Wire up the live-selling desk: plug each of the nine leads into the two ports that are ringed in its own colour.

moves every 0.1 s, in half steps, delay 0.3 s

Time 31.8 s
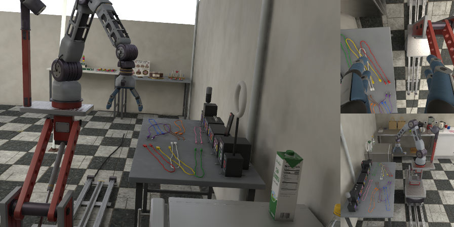C512 R454576640501600500400501501126t518426647i518574647m482574647r482426647e399450684

hold
B501500498
B502500492
B504500484
B506500475
B509501466
B511501458
B513501450
B515501443
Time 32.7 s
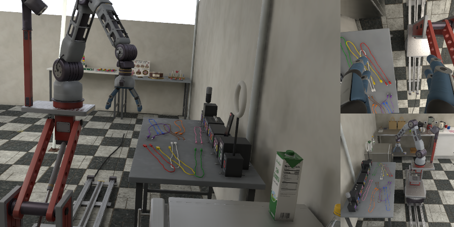C512 R453576637501600500400501506126t518426647i518574647m482574647r482426647e400450684

B517503437
B519504431
B520505425
B522506420
B523509417
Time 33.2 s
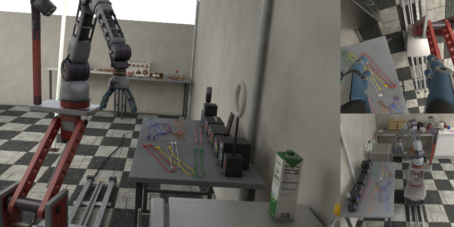C512 R446576628501600500403501525126t518426647i518574647m482574647r482426647e403450684

B524511414
B524512412
B524513410
B523515410
B521516410
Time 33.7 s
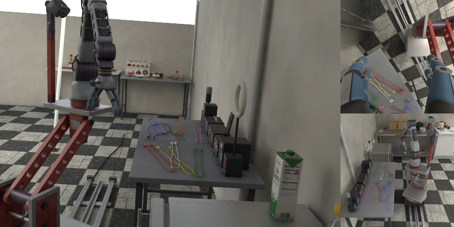C512 R430576618501600500414501551126t518426647i518574647m482574647r482426647e405450684

B520517412
B518518414
B516519417
B514518420
B513517425
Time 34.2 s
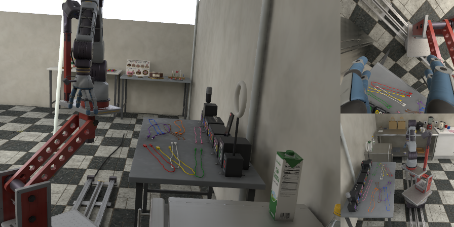C512 R407576614500600500434501575126t518426647i518574647m482574647r482426647e402450684

B511516430
B508515436
B506514443
B505512450
B505510457
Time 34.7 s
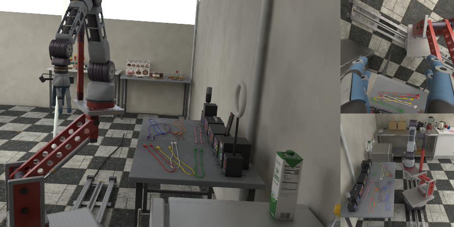C512 R381576617500600499458501591126t518426647i518574647m482574647r482426647e397450685

B503508465
B502506474
B501504483
B501502491
hold
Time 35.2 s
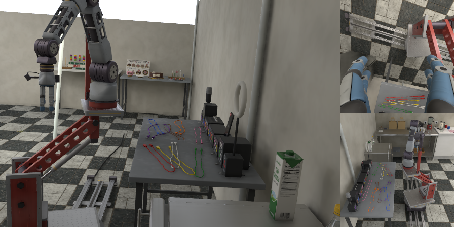C512 R368576620500600499470501596126t518426647i518574647m482574647r482426647e393450686

hold
hold
hold
hold
hold
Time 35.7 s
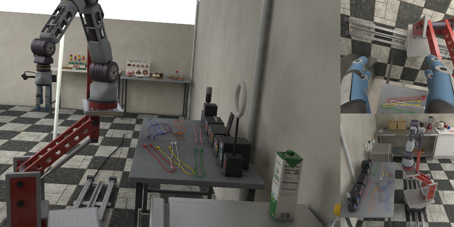C512 R366576621500600499473501596126t518426647i518574647m482574647r482426647e393450686

R498498499e506508506
Re510514510
Re515520513
Re517522514
Re521528516
Re521532519
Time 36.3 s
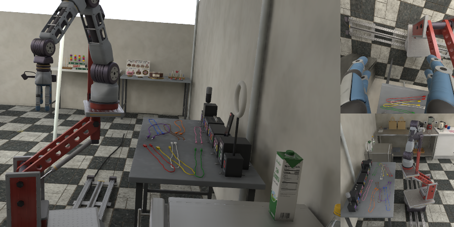C512 R366576621500600499473501596126t518426647i518574647m482574647r482426647e395452687

Re523536520
Re524538518
Re524540518
Re522540517
R499500502e522540517
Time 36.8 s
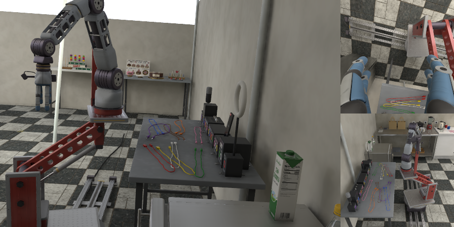C512 R366576621500600499473501596126t518426647i518574647m482574647r482426647e400461692

Re521542516
Re522542515
Re520542514
Re518542513
Re517542510
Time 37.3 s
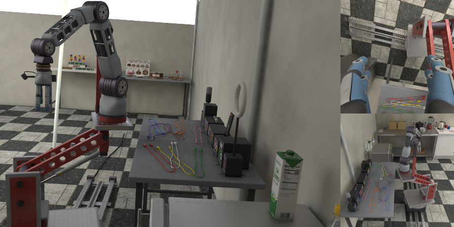C512 R366576621500600499473501596126t518426647i518574647m482574647r482426647e406471696

Re517542510
Re514538508
Re510532506
R500502500e507524504
Re505518503
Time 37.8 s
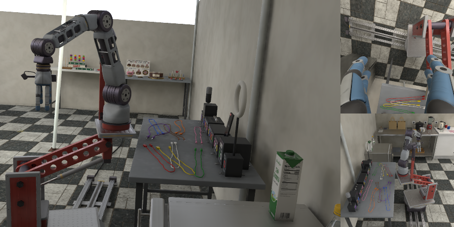C512 R366576621500600499473501596126t518426647i518574647m482574647r482426647e410481698

hold
hold
hold
hold
hold
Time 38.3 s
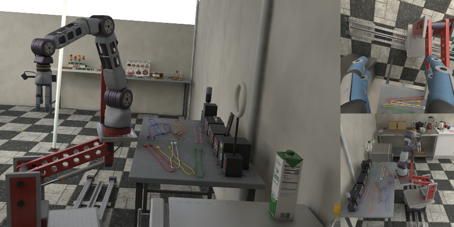C512 R366576621500600499473501596126t518426647i518574647m482574647r482426647e411485699

E503500
E517501
E542502
E574503
E606505
E634506
E655507
E669507
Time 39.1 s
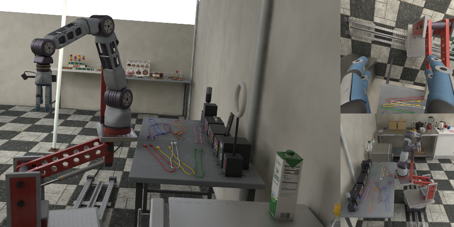C512 R366576621500600499473501596126t518426647i518574647m482574647r482426647e411485699

E673508
E669508
E656507
E635506
E607505
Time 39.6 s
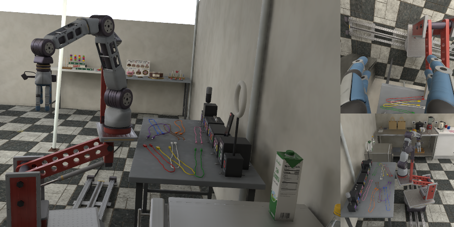C512 R366576621500600499473501596126t518426647i518574647m482574647r482426647e411485699

E574503
hold
hold
hold
hold
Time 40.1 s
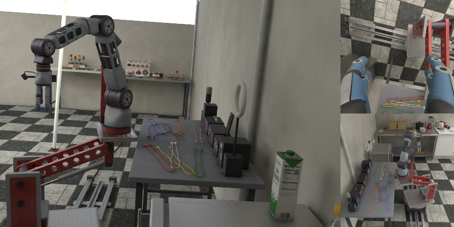C512 R366576621500600499473501596126t518426647i518574647m482574647r482426647e411485699

hold
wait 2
B499498500
B497491500
B494479500
B491467500
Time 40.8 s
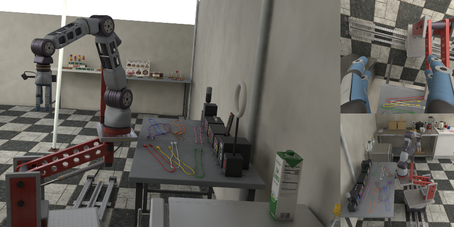C512 R366576620500600499473501596126t518426647i518574647m482574647r482426647e411485699

B489456500
B487447501
B484439501
B482434501
B482432500
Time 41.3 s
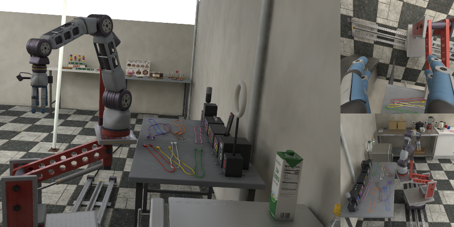C512 R367576603500600499472501596126t518426647i518574647m482574647r482426647e412485681

B482432500
B482434500
B483437501
B485444501
B487452500
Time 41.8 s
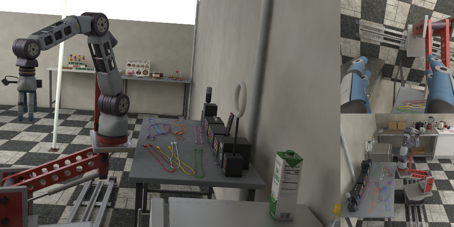C512 R367576568500600499472501596126t518426647i518574647m482574647r482426647e412485647

B490462500
B493473500
B496485500
hold
hold
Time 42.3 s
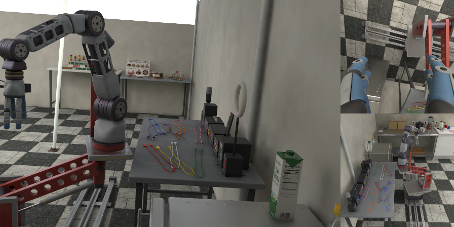C512 R368576545500600500472501596126t518426647i518574647m482574647r482426647e412485623

hold
B500499500
hold
hold
hold
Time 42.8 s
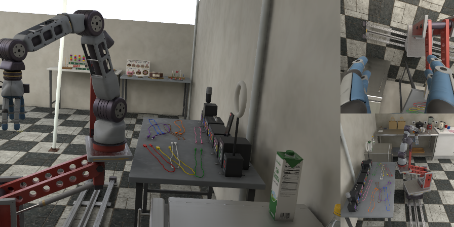C512 R368576544500600499472501596126t518426647i518574647m482574647r482426647e412485622

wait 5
R519500496500486500500t500503500i500497500m500497500r500503500
R541500488500472500500t500507500i500493500m500493500r500507500
R570500481500454500500t500510500i500490500m500490500r500510500
R586500477500440500500t500511500i500490500m500490500r500510500
R605500475501428498500t500509500i500490500m500490500r500510500
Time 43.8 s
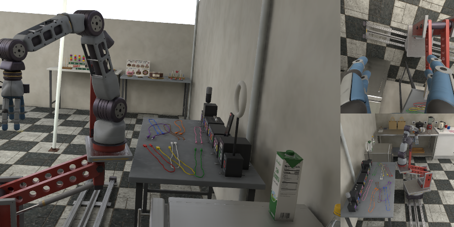C512 R370576543500600499467501594126t518428647i518572647m482572647r482428647e414485622

R613500473501420498500t500507500i500489500m500489500r500511500
R620500473501416498500t500505500i500489500m500489500r500511500
R621500476501416498500t500505500i500489500m500489500r500511500
R620500477501416498500t500506500i500489499m500489499r500511499
R620500480499416497500t500507499i500489494m500489494r500511494
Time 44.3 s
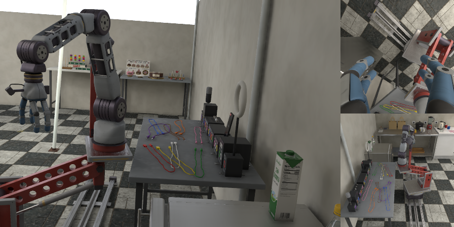C512 R394576537500600500420500561097t518443647i518556647m482556647r482444647e422483622

R621498486499416497500t500508500i500489490m500489490r500511490
R622500488501416498500t500509498i500489487m500489487r500511487
R622500491500416500500t500509495i500490489m500490489r500510489
R622500496501416498500t500509491i500490493m500490493r500510493
R622500503501416498500t500509489i500490497m500490497r500510497
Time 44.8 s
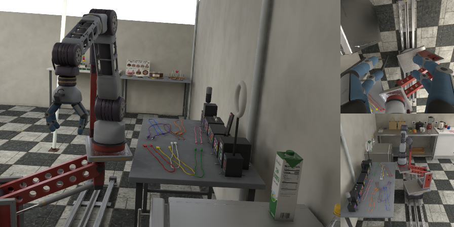C512 R425576532500600501400500491069t518453647i518538640m482538640r482462640e431483621

R622500507501416498500t500509489i500491499m500491499r500509499
R621500516501416498500t500509492i500494499m500494499r500506499
R618500524501416498500t500508496i500494500m500494500r500506500
R617502533501416498500t500507499i500495500m500495500r500505500
R614502541501416498500t500506500
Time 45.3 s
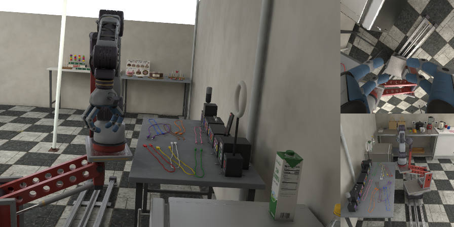C512 R455576533499600501432500427039t518468633i518523631m482523631r482477631e440484620

R611502550501418498500t500506500
R607502560501418498500t500505500
R601504568501416498500t500505500
R596504576501416498500t500501499i500496498m500496498r500504498
R589506584501416498500t500505497i500490495m500490495r500510495
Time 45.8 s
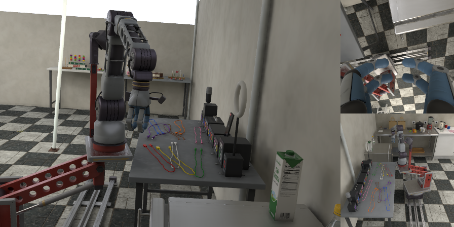C512 R484576543498600500498500400024t518478631i518518631m482518631r482482631e448483625

R583506589500416500500t500501500i500499500m500499500r500501500
R574508596500416500500i500503502m500503502r500497502
R568508601501416498500i500506503m500506503r500494503
R561510604501416498500
R557512606501416498500
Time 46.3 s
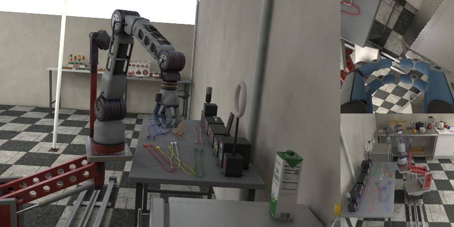C512 R508578566498600498571500430015t518483630i518514630m482514630r482486630e452481634

R554516609501416498500
R548518610503416499500
R543522611502416501500
R537526612500416500500
R532530616501416498500
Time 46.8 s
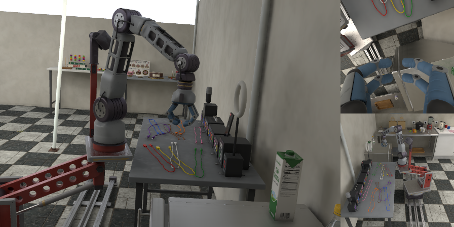C512 R521581591500600497599500488019t518482631i518517631m482517631r482483631e452479643

R526532614503416499500
R520534616503416499500
R517536613503416499500
R516536615501416498500
R516536615501416498500
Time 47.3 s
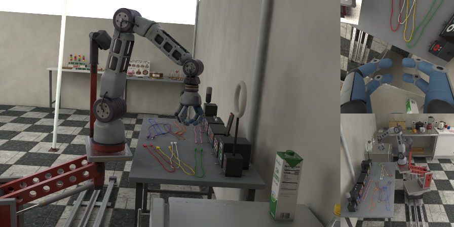C512 R529588619501600497581501558019t518482631i518517631m482517631r482483631e452479650

R515536617503416499500
R516538615502416501500
R517536613502416501500
R519534615503416499500
R519532615503416499500
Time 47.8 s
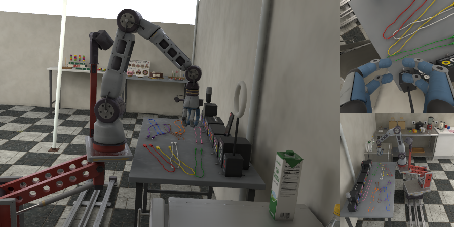C512 R533598651503600499514500599019t518482631i518517631m482517631r482483631e456479655

R520534616503416499500
R520536616503416499500
R520542613503416499500
R519550610501416498500
R517558602503418499500
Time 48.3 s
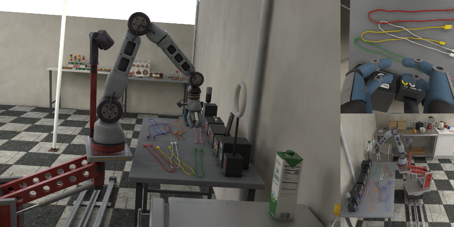C512 R537606678502600501450500587019t518482631i518517631m482517631r482483631e467483664

R516564586503424499500
R513566568502432501500
R509560549502444501500
R505548529503460499500
R501526513501478498500
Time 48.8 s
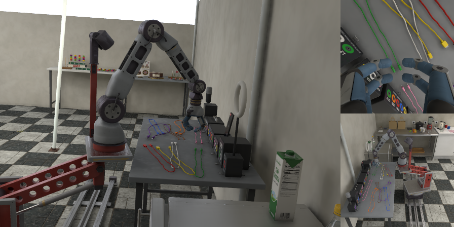C512 R542620703501600503406500534019t518482631i518517631m482517631r482483631e481491677

hold
R500500500
hold
hold
R507514507499500497500
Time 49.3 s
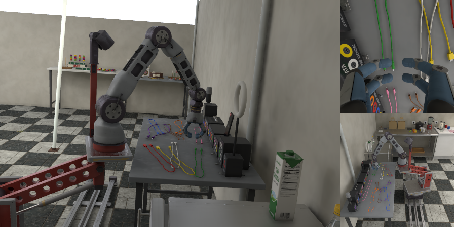C512 R542628708500600503401500510019t518482631i518517631m482517631r482483631e486494680

R516532515500500493500
R522552521499500490500
R521558523500500488500
R515562517499500487500
R508560510499502487500
R502552504499500490500
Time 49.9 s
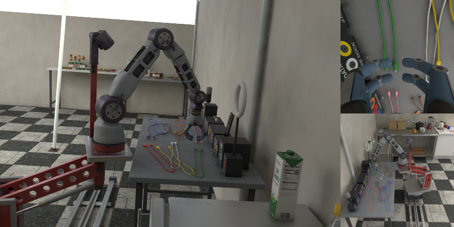C512 R546635711505600503401505510019t518482631i518517631m482517631r482483631e492499685

R499544502500500493500
R500532500
R500524500499500497500
R500514500
hold
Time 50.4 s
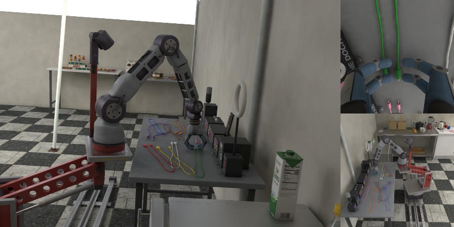C512 R547648713513599502401513510019t518482631i518517631m482517631r482483631e497505689

hold
hold
Rt500505500i500497501m500496500r500503500
Rt500506500i500496501m500495500r500505500
Rt500506500i500496501m500495500
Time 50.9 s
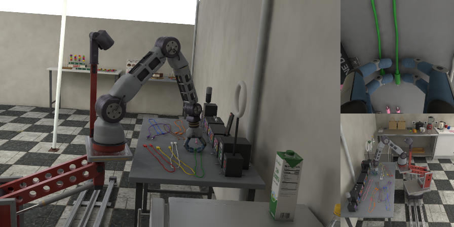C512 R547650713514599502401514510018t518482631i518517630m482517631r482483631e498506690

Rt500504500i500496501m500495500r500505500
Rt500503500i500496501m500495500r500505500
Rt500503500i500495500m500499500r500500501
Rt500503500i500495500r500499500
Rt500504500i500495500m500500499
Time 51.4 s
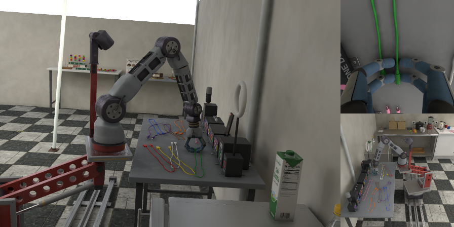C512 R547650713514599502401514510006t518489631i518512630m482512631r482488630e498506690

Rt500504500i500495500
Rt500504500i500495500
Rt500504496i500492495m500492496r500508496
Rt500513490i500480485m500480487r500520487
Rt500510492i500483489m500484491r500516491
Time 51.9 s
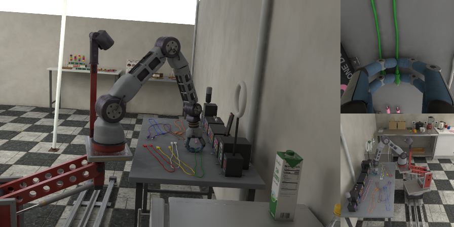C512 R547650713514599502401514510000t518493632i518508631m482512631r482487631e498506690

Ri500485490m500485492r500515492
Ri500484490m500485491r500515491
Rt500510493i500484489m500484490r500516490
Ri500483489m500483490r500517490
R499500497t500511492i500482488m500483489r500518489
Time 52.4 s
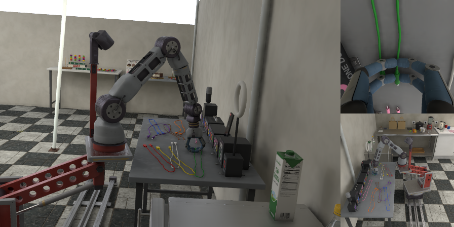C512 R547650713514599502402514510000t518494630i518506631m482510630r482488630e498506690

R499492497i500482487m500482488
R501482498500502500500t500512491i500481486r500519488
R502470497500510500500i500480486m500481487r500520487
R503462492501522503500t500513491i500480485m500480486r500521487
R504454486500536504500t500513490i500479484r500521486
R507448478501546506500t500514490m500478485r500522485
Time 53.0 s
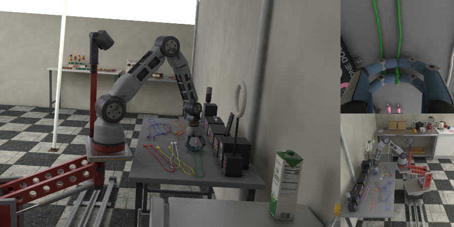C512 R547647713514599502402514513000t518494630i518506630m482510630r482488630e496504689

R506452461501556506500i500478483m500478484
R504460443502562504500t500514489m500477484r500523484
R500474426502564504500t500515489i500477482m500476483r500524483
R497484420504564505500t501515488i500476481m500476482
R495494416504566505500t501516488m500475482r500525482
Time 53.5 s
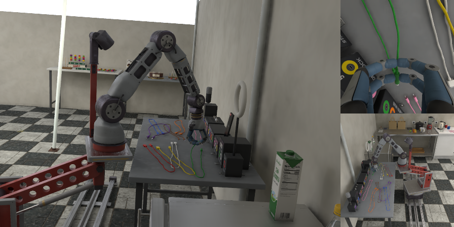C512 R549636705510599498415510551000t518494630i518506630m482510630r482488630e491498682

R495500416504566505500t500516487i500475479m500475480r500526481
R501504417505564503500i500474479m500474480
R511508421505564503500t500517486i500474478r500527479
R526514438503560502500i500474478m500473478r500528479
R537518457503552502500
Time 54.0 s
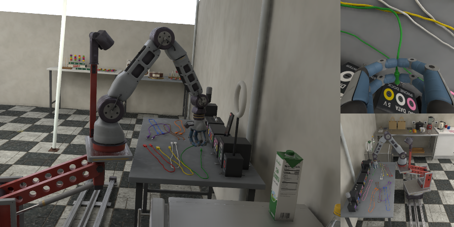C512 R548634684505600498455504589000t518495630i518505630m482510630r482488630e491495671

R540520476503540499500t500517486i500474478m500471477r500529478
R539516485503530499500t500518485i500473477m500471476r500529477
R532514495501518498500i500473476r500530476
R525508497t500519484i500472475m500470474r500530475
R514504500m500469474r500531475
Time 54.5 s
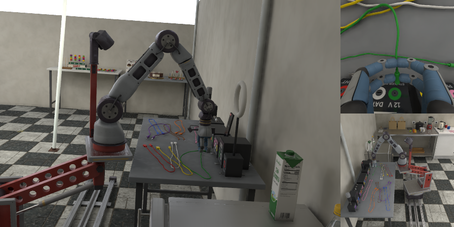C512 R556638674504600500496500600000t518495629i518504630m482511631r482488630e498500665

Ri500471474m500469473r500531474
R500500500t500520483i500471473m500468472r500532473
Ri500470472r500532472
Rm500467471
Rt501521481i500469470m500467470r500533471
Rt501522480i500468468m500466469r500533470
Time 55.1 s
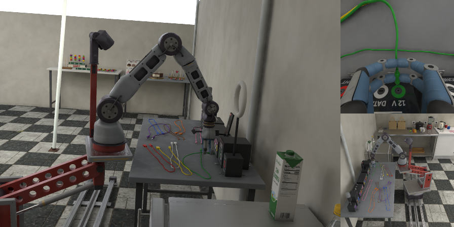C512 R560639674504600500499500600000t518495630i518505630m482511631r482488630e501501665

R504500500m500466468r500534469
R514500500500498496500t499523480
R521500501500498493500i500467467m500465467r500535468
R519500500t499524479i500467466m500465466r500535467
R516502501t500524478i500467465m500464465r500535466
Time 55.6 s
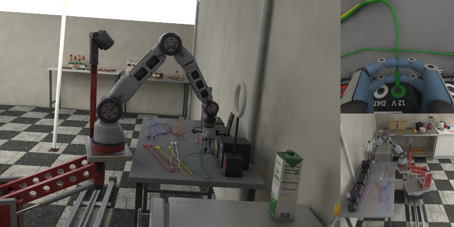C512 R561639674505600500498500600000t519494630i518505630m482511631r482488630e501502665

R513502499i500466464m500464464r500536465
R512500500t500525477i500466463
R512500500m500463463r500536464
R516500501
R519500500
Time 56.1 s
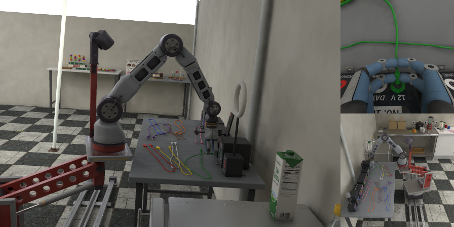C512 R565639674507600500498500600000t518495630i518505630m482511631r482488630e502503665

R522498500m500463463
R522500500
R522500500
hold
R521498501
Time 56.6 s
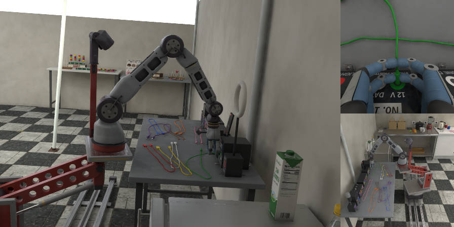C512 R567639674507600500498500600000t518495630i518505630m482511631r482489630e504504666

hold
Rr500536465
hold
hold
R510498499
R500498500
hold
R500498500
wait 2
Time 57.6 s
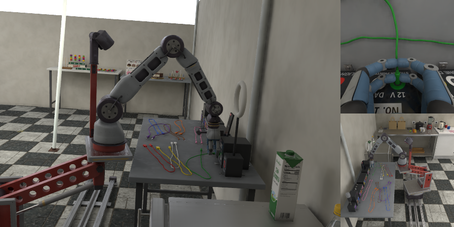C512 R567640674507600500498500600000t518495630i518505630m482511631r482489630e503504665

Rt500522479i500468467m500466467r500533468
R503498499t500510490i500482484m500479483r500521484
Rt500494499i500504498m500499497r500501497
Rt500488501i500513501m500507500r500493500
Rt500488501i500513501m500508500r500492500
Ri500512502m500508501r500492501
R493494500t500498501i500505501m500504501r500496501
